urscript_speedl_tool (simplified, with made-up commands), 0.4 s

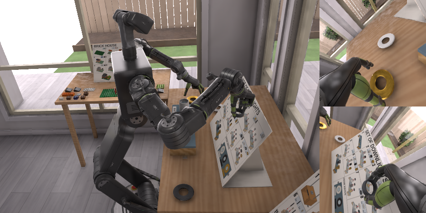R 279 631 949, -1 100 -2, 70 2 71, 43, tips 15 17 125, 24 75 126, 7 75 125, -10 42 56, -22 41 51. L 153 883 1565, -1 100 1, -99 -1 11, 96, tips 15 10 124, 24 -104 125, 6 -104 126, -10 -40 66, -22 -39 59. Base. Camera 1752, -4 52 85, 100 8 0

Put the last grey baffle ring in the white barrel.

right: speedl(in_tool([0.256, 0.093, 0.076, 0.00, -0.02, -0.11]), a=5)
right: rq_move(182)
right: set_thumb([0.000, 0.000, 0.000])
right: set_index([0.000, 0.000, 0.000])
right: set_middle([0.000, 0.000, 0.000])
right: set_ring([0.000, 0.000, 0.000])
right: set_little([0.000, 0.000, 0.000])
left: speedl(in_tool([-0.001, 0.000, 0.000, 0.00, 0.00, 0.00]), a=5)
left: rq_move(0)
left: set_thumb([0.000, 0.000, 0.000])
left: set_index([0.000, 0.000, 0.000])
left: set_middle([0.000, 0.000, 0.000])
left: set_ring([0.000, 0.000, 0.000])
left: set_little([0.000, 0.000, 0.000])
set_base([0.000, 0.000, 0.000])
